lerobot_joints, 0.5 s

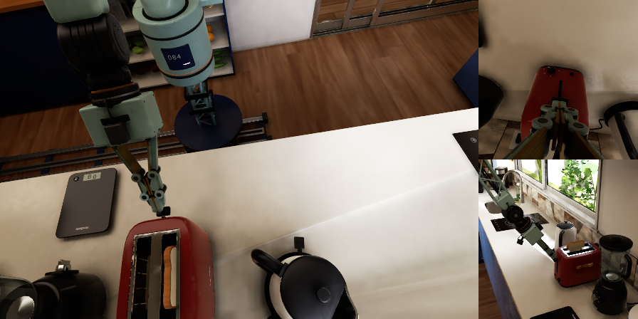R joints -1 34 118 -4 -8 4, 889 12 194, 59 2 -81, -2 100 1, 0. Torso joints 217. Camera 1103 237 720, -48 -3 -88, 12 99 -10
{"j1.pos": -0.6, "j2.pos": 33.8, "j3.pos": 118.0, "j4.pos": -4.2, "j5.pos": -7.9, "j6.pos": 4.2, "grip.pos": 0, "t1.pos": 217.4}

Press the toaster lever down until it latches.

{"j1.pos": -0.6, "j2.pos": 39.0, "j3.pos": 118.9, "j4.pos": -1.7, "j5.pos": -13.5, "j6.pos": 1.7, "grip.pos": 0, "t1.pos": 217.3}
